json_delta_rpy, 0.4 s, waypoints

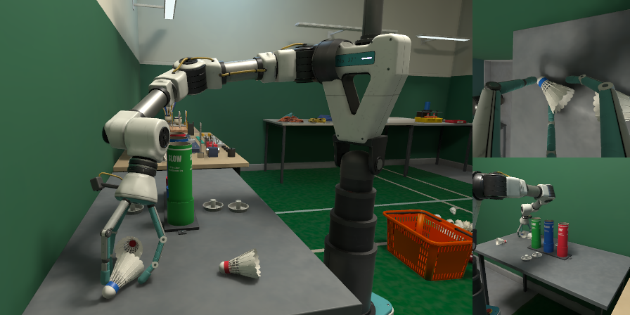R 720 -71 24, 35 26 -90, -72 -54 -44, 71, tips 0 -42 199, 37 21 200, -36 21 199. Base. Camera 876 490 374, -61 -77 -20, -79 62 2

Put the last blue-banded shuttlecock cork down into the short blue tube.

{"arm": {"position": {"x": -0.9, "y": 0.0, "z": -0.3}, "grip": 0.31, "thumb": {"thumb_x": 0.0, "thumb_y": 11.0, "thumb_z": 0.0}, "index": {"index_x": -10.0, "index_y": -5.0, "index_z": 0.0}, "middle": {"middle_x": 9.0, "middle_y": -6.0, "middle_z": 0.0}}, "base": {"forward": 0.0, "left": -0.2, "turn_left": 0.0}}
